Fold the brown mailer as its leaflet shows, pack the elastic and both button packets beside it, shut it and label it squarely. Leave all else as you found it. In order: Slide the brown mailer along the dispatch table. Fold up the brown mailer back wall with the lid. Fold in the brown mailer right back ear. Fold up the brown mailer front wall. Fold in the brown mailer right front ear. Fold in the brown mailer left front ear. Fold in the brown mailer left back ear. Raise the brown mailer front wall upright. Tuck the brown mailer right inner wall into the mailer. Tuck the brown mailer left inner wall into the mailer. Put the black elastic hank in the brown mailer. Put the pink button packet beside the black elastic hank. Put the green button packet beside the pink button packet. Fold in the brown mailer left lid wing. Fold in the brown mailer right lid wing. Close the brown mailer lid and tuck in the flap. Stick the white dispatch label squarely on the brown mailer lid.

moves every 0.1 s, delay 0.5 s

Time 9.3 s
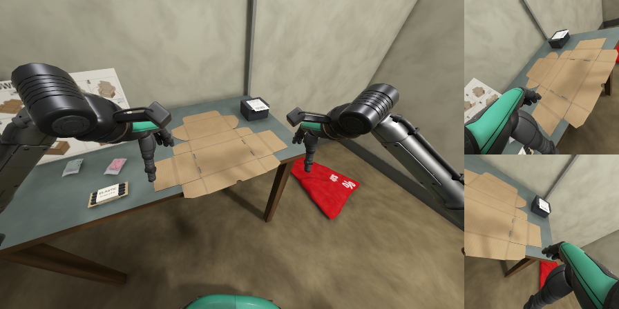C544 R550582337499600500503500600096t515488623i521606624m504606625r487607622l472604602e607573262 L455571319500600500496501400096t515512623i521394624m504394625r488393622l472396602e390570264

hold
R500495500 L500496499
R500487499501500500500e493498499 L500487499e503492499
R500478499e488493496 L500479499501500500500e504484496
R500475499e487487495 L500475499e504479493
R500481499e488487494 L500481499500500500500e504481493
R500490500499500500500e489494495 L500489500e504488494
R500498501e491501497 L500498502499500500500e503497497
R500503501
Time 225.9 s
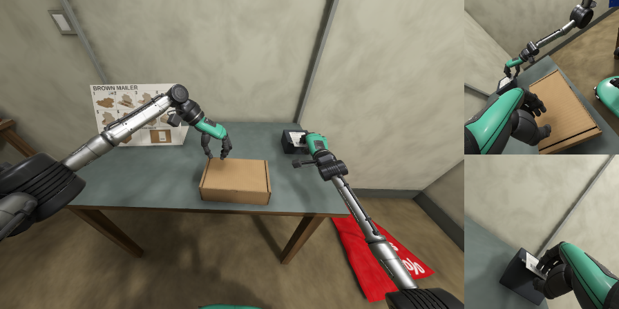C541 R576608390504570572503428570013t515531624i521560625m504559625r488557622l473559609e584599254 L485592353499600492400499499024t515473624i521433625m504433625r488433621l473431610e414558294

R500493497t500501500i500498500r500498499l500501500
R500488495t501506498i500496498m500498499
R499484493t501506497i499494498r500499500
R499481490t501508497i500493498m500496499r500499500l500499500
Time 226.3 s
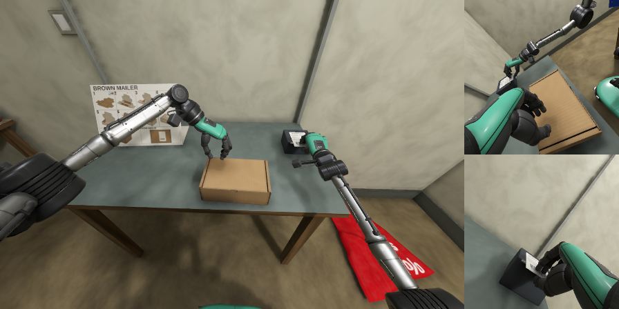C541 R576607390504570572503428569009t515534624i521556626m504560625r487554622l472553609e584599254 L485592353499600492400499499024t515473624i521433625m504433625r488433621l473431610e414558294

R499480490t500507498
R499479488t500506498i500495498r500498499
R499477485t501507498i499494498e513496491
R497476484502500500500t501508497m501498499e511498490
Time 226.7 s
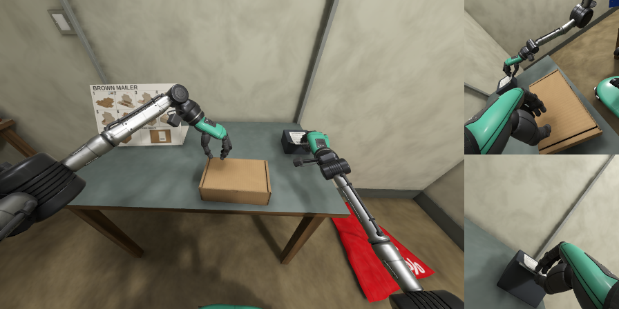C541 R576603388504570572503428570001t516540623i521554625m504558625r487552622l473554609e586599253 L485592353499600491400499499024t515473624i521433625m504433625r488433621l473431610e414557294

R493475486505500500500t501509497i499493497m501497499e503502491
R484474492511500500500t501510497l500499500e484511494
R478474497515500499500m500497499e469516496
R483485499511500499500i500492497e474513498
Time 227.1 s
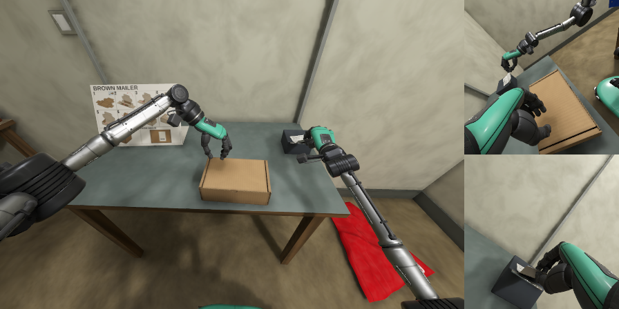C541 R576595383504570572504428570000t515542623i521552625m504557625r487551621l473553609e590598250 L485592353499600491400499499024t515473624i521433625m504433625r488433621l473431610e414558294

R493494500i500491497m500496499
hold
Rt501510496m500496498l500499500
R497498498500501500500
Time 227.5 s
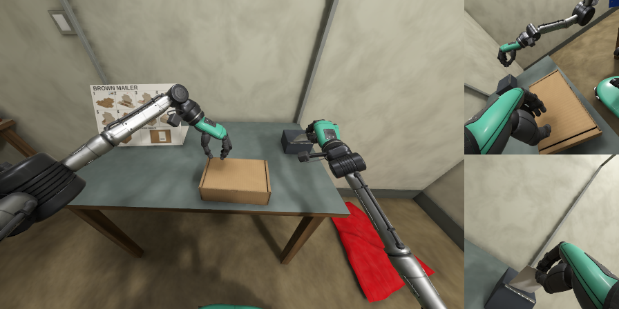C541 R570584380504559580503420559000t515543623i521553625m505556625r487550621l473552609e585602247 L485592353499600492400499499024t515473624i521433625m504433625r488433621l473431610e414558294

R483487490497505500500
R469475482493509500500
R460469476491512500500e468505513
R457472475492514500500e477499519
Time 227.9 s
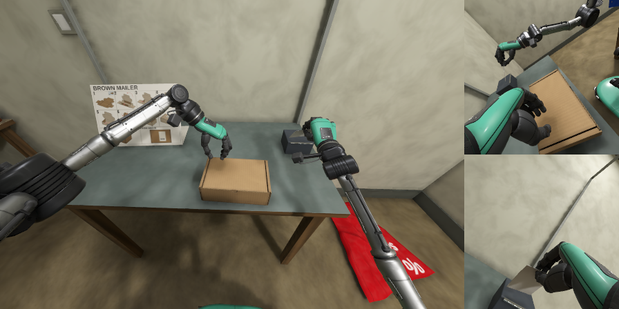C541 R569582380504556583503417556000t515542623i521552625m504555625r487550621l473552609e582603247 L485592353499600491400499499024t515473624i521433625m504433625r488433621l473431610e414558294

R455479476493514499500e487494523
R454489476495512498500e494491524
R453503477501508498500e497496511
R454516477507503497500e495504493
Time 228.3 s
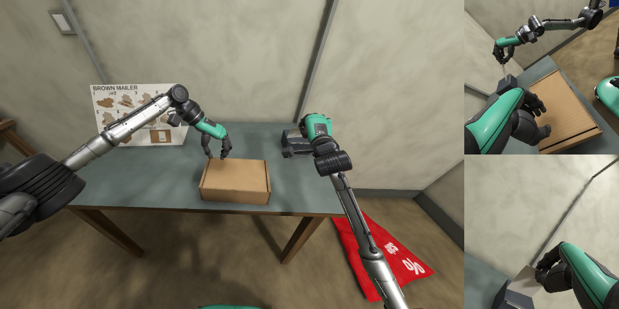C541 R558575373513562577509422562000t516542623i522552625m504555624r487550621l473551609e573605249 L485592353499600492400499499024t515473624i521433625m504433625r488433621l473431610e414558294

R457524477511498497500e498510479
R459524476515493497500e499512469
R462522475516490498500e503510468
R463518474516489498500e507506474
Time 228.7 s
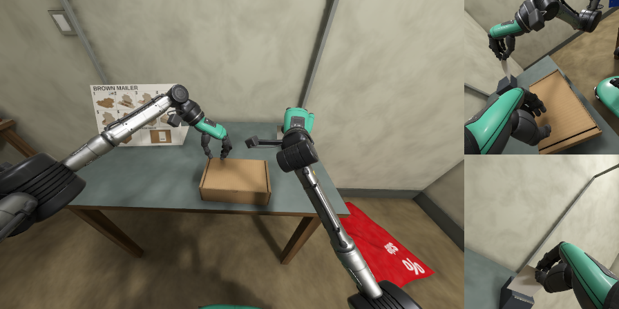C541 R540570363526566571517425563000t516542623i522552625m504555624r487550621l473551609e569603257 L485592353499600491400499499024t515473624i521433625m504433625r488433621l473431610e414558294

R463514473516489499500e510502482
R464512473516489499500e509500489
R472512479514491499500
R481513486511494499500
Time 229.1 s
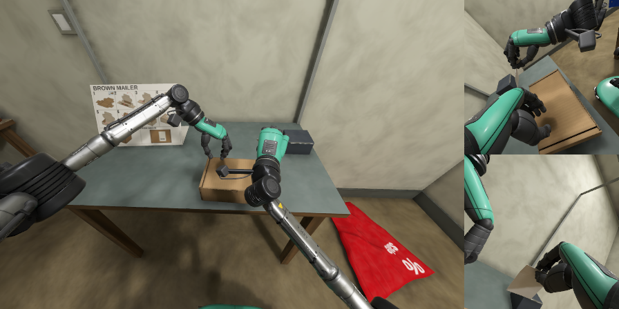C541 R523579354523550584510413549000t516542623i522552625m504555624r487550621l473551609e568608246 L485592353499600491400499499024t515473624i521433625m504433625r488433621l473431610e414558294

R491509493507497500500
hold
hold
hold
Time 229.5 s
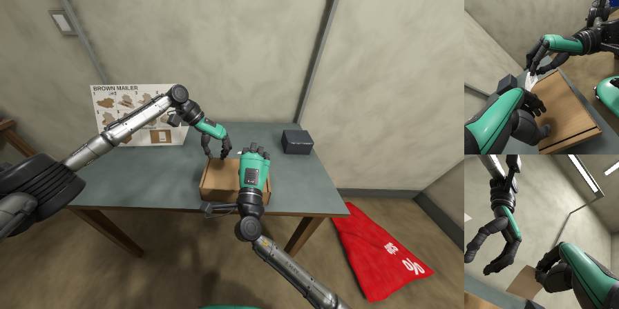C541 R508584343511530595503405530000t516542623i522552625m504555624r487550621l473551609e572608241 L485592353499600492400499499024t515473624i521433625m504433625r488433621l473431610e414558294

Rt502510496i499490496m500496498
hold
R500502500500500502500
R500505499500499504500
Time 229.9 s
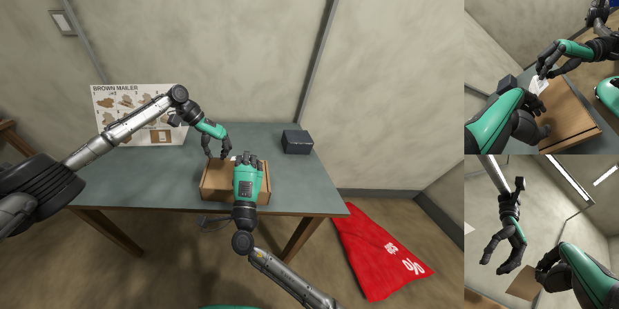C541 R506586342508524597502403524000t516542623i522552625m504555624r487550621l473551609e573608241 L485592353499600492400499499024t515473624i521433625m504433625r488433621l473431610e414558294

R499506498501498504500
R499506498501498504500
R499506499500499505500
R500506499500499505500
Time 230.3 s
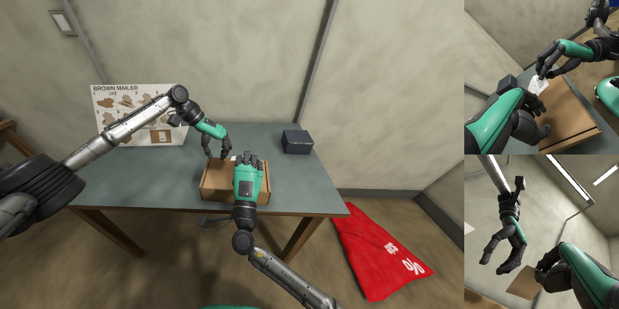C541 R506586342508524597503403524000t516542623i522552625m504555624r487550621l473551609e573608241 L485592353499600492400499499024t515473624i521433625m504433625r488433621l473431610e414558294

R500504499
hold
hold
hold
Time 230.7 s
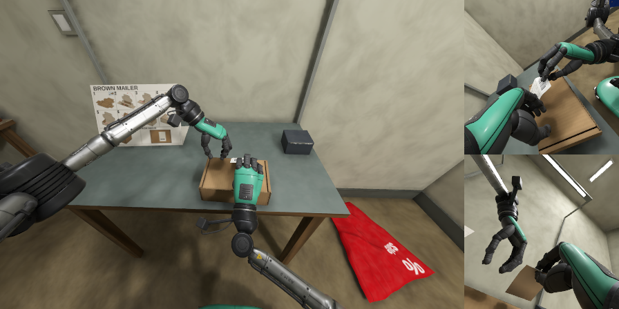C541 R506589341504524597509403524000t516542623i522552625m504555624r487550621l473551609e573608240 L485592353499600492400499499024t515473624i521433625m504433625r488433621l473431610e414558294

R499504500
R499508499500499500500
R499510498499499500500
R499510498498499501500 L501500500
R500510497496499501500 L507502500
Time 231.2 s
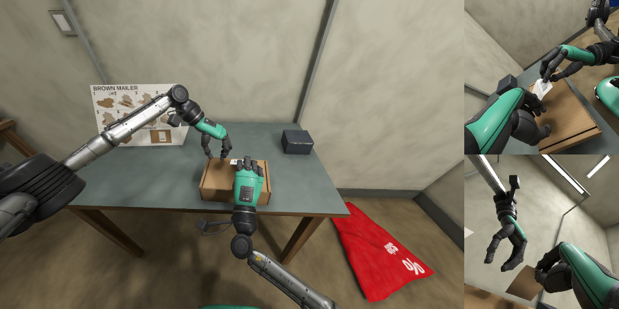C541 R506590341503524597511403524000t516542623i522552625m504555624r487550621l473551609e573608240 L485592353499600492400499499024t515473624i521433625m504433625r488433621l473431610e414558294

R500509495495500500500 L514503500
R500508495495500500500 L520504501
R500508495495499500500 L522505501
R500508496493499500500 L522505501500501500500
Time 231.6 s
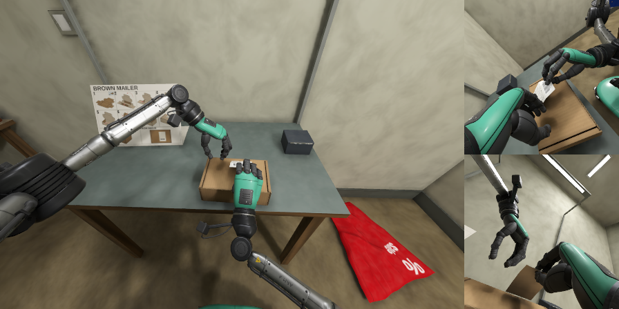C541 R505594340502525597511404525000t516542623i522552625m504555624r487550621l473551609e573608239 L485592353499600492400499499024t515473624i521433625m504433625r488433621l473431610e414558294

R500509497491499500500 L521505501
R500509498490499501500 L521506500
R500508498490499501500 L520509499
R500505499493499500500 L519511499e511501503
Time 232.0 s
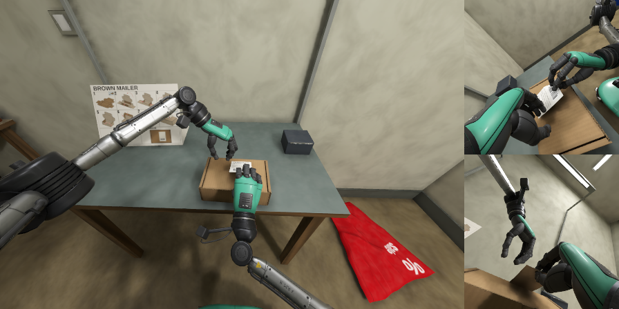C541 R505598338501532595511406532000t516542623i522552625m504555624r487550621l473551609e573608237 L492594353499600491400499499024t515473624i521433625m504433625r488433621l473431610e419558296

L517513499
L514512499
L510513499
L505511499
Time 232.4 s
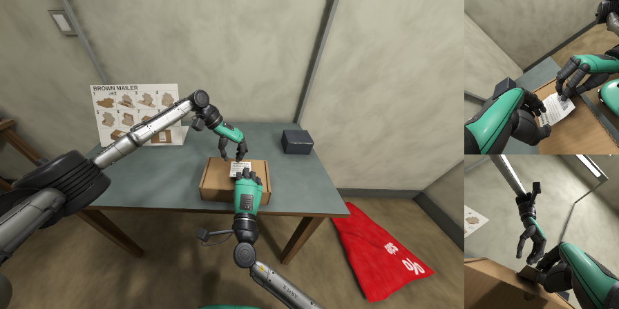C541 R505602337499544590512411544000t516542623i522552625m504555624r487551621l473551609e573609234 L501597354499600491400499500024t515473624i521433625m504433625r488433621l473431610e426559298

L502511499
L500510500
L499510500m500500501
hold
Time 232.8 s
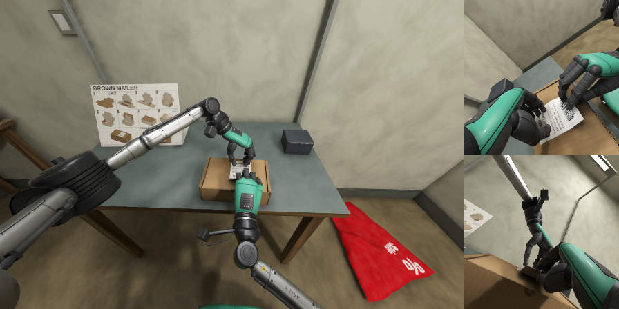C541 R505603337499547588511412546000t516542623i522552625m504555624r487551621l473551609e573609233 L507602353499600491400499500024t515473624i521433625m504433625r488433621l473431610e429560298

Li500499501m500498502
hold
Li500498501m500497502
Lt499500500
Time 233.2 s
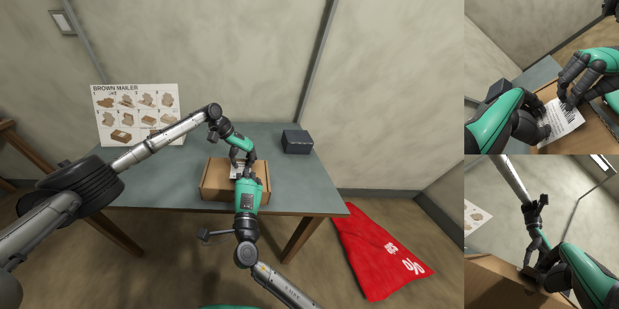C541 R505603337499547588511412546000t516542623i522552625m504555624r487551621l473551609e573609234 L508605353500600492400500500023t515473624i521434625m504435624r488433621l473431610e430562298

Li500497501m500496502
Lm500496503
Lm500495503
Rt501508498i498492497m500498499 Li500497501
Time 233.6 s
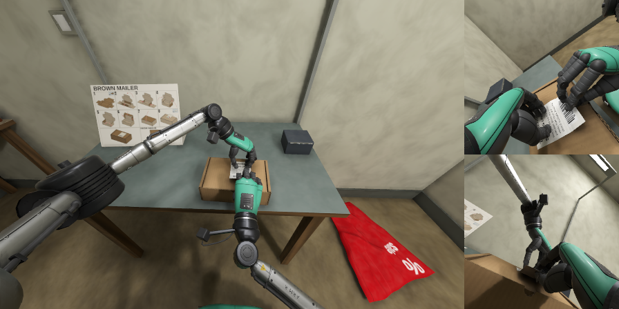C541 R505603337499547589511412546000t516542623i522552625m504554624r487551621l473551609e573609234 L508605353501600492400501500023t515473624i521435625m504435624r488433621l473431610e430562298

Rt500503499i499497499m500499500 Li500496501m499495503
R500499500t500499500i500501500m500501500r500501500l500501500
R500499500i501501500m500502500r500502500l500502500 Lm499494503
R500498500t500498500i501502500r500503500l500503500
Rt501498500i501503500m500503500r500503500l500503500 Li500496501
Rt501495499i500508500m500506500r500507500l500506500 Lm499493503
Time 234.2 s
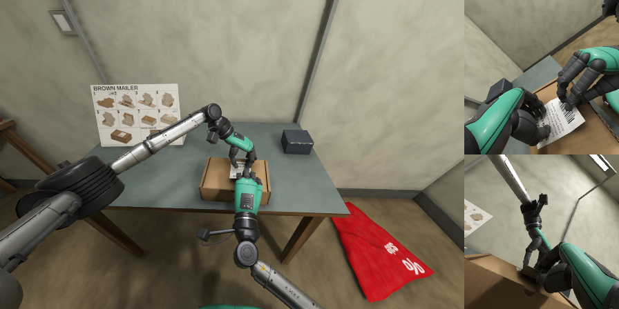C541 R505603337499546589511412546000t516541623i521552625m504555624r487551621l473551609e573609234 L508605353501600492400501500023t515473624i521434625m504435624r488433621l473431610e430562298

R499499500t500494500i500508500m500505501r500509500l500510500 Lm499493504
R499498500t500494500i499506500r500507501 Li500495501
Rt500495500l500506500
R500498500t501497500 L499509501m500492504
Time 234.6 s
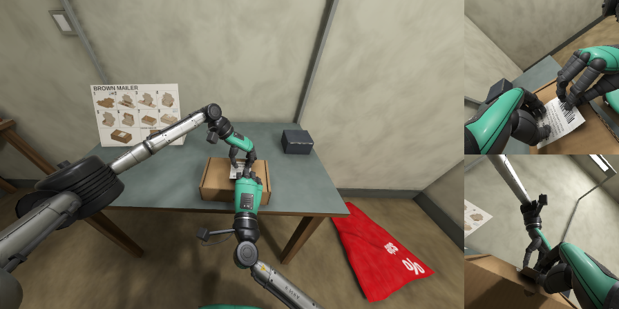C541 R505602337499546589511412546002t515538624i522553625m504556624r487553621l473553609e573609234 L508605353501600492400501500024t515473624i521434625m504434625r488433621l473431610e430562298

R500499499 Li501496501
R499499497 Li501497501
R499499495t501501500
R499499494t502502500 Lm499491504
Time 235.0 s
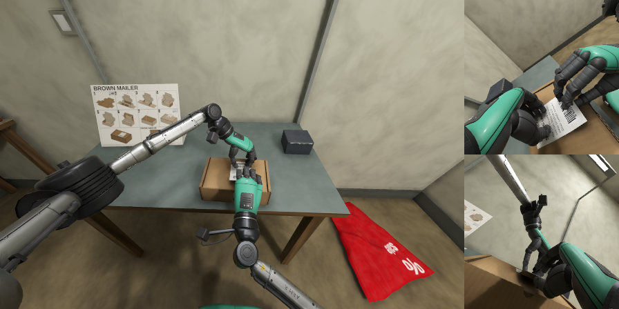C541 R505602337499546589511412546016t514530624i522561625m504562625r487562621l473563609e573609234 L508605353501600492400501500024t515473624i521433626m504434625r488433621l473431610e430562298

R499499491t502503500 Li500497500m499490504
R499498489 Lm498490504
R498498487t501503499 Lt501500500i500498500m498489504
R497499487t501503499 L498509500i500501500
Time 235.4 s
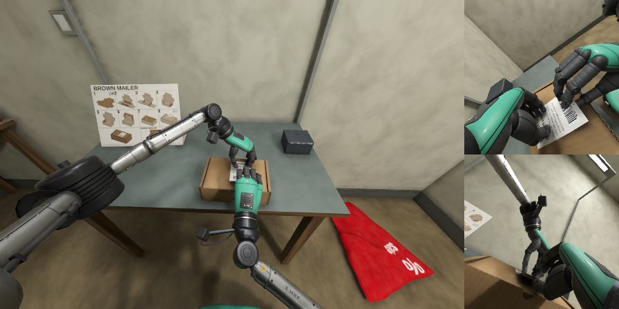C541 R505601337499546589511412546020t514527624i521562625m504562625r487563622l473565609e573609233 L508605353501600492400501500024t515473624i521433626m505435625r488433621l473431610e430562298

R498499488 Li500503499
R500500491t500501500 Lm499489504
R500500491t499500500
R499500492 Lm500489504
